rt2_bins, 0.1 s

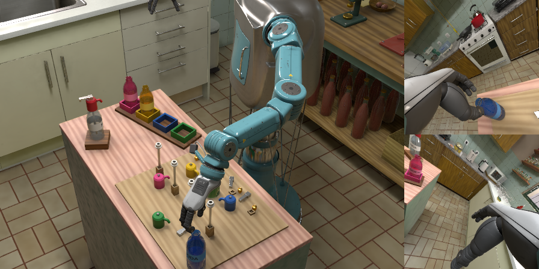R 357 -426 1124, 0 0 -100, 100 0 0, 96, tips 15 -12 123, 21 106 124, 4 106 125. L 448 748 1071, 1 -1 -100, -68 -74 0, 38, tips 15 -20 125, 23 -73 126, 6 -73 125. Base. Camera 609 1622 2098, -16 -76 -63, -98 20 0

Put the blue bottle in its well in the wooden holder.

0 128 128 128 128 128 128 0 128 128 128 128 128 128 128 128 128 128 129 126 128 128 128 152 128 128 128 128 128 128 128 128 128 128 128 128
